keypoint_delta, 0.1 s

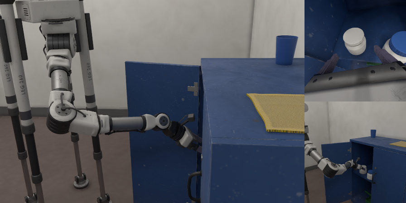R 195 599 1067, 81 57 13, 16 0 -99, 109. Camera 1171, -1 35 94, 100 3 0

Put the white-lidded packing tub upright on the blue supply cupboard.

R527519503499500499499500499
